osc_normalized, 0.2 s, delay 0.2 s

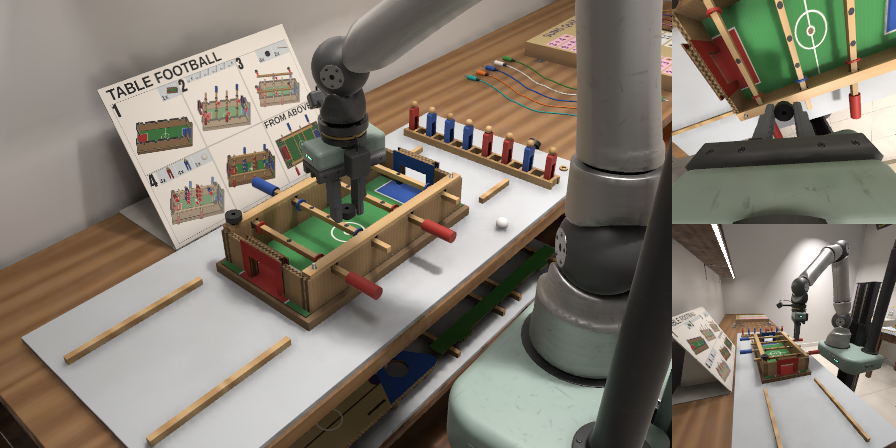R 392 84 154, 0 -1 -100, -29 -96 1, 26. Base. Camera -188 711 715, 57 -59 -57, -74 -67 -4

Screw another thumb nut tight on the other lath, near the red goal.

[-0.020, 0.161, 0.006, 0.007, 0.004, 0.169, 0.97, 0.000, 0.000, 0.000]
